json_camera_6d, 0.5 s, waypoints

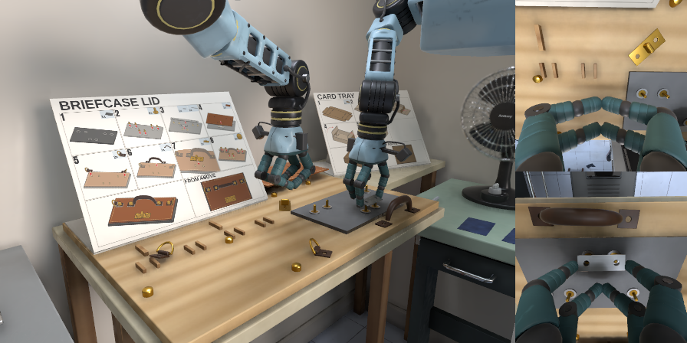R 240 53 800, -4 95 30, -75 17 -64, 60, tips 18 -38 131, 19 39 131, -19 8 131, -19 -5 131. L 57 40 710, 1 97 26, 74 -18 64, 0, tips 19 8 108, 19 -7 107, -19 -7 108, -19 7 108. Base. Camera 314, -1 -97 -26
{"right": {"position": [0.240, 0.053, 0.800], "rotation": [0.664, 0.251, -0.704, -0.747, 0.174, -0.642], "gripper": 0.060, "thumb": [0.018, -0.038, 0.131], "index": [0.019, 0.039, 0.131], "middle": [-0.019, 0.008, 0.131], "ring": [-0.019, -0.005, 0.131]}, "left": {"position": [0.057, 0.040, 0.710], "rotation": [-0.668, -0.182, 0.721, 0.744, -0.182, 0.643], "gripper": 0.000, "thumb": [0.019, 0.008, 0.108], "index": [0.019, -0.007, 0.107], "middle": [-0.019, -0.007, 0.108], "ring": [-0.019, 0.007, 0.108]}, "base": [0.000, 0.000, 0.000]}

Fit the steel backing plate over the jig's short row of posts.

{"right": {"position": [0.240, 0.060, 0.802], "rotation": [0.664, 0.252, -0.704, -0.747, 0.174, -0.642], "gripper": 0.045, "thumb": [0.018, -0.035, 0.131], "index": [0.019, 0.034, 0.131], "middle": [-0.019, 0.002, 0.129], "ring": [-0.019, 0.001, 0.129]}, "left": {"position": [0.057, 0.040, 0.710], "rotation": [-0.668, -0.182, 0.721, 0.744, -0.182, 0.643], "gripper": 0.000, "thumb": [0.019, 0.007, 0.108], "index": [0.019, -0.007, 0.108], "middle": [-0.019, -0.006, 0.108], "ring": [-0.019, 0.007, 0.108]}, "base": [0.000, 0.000, 0.000]}
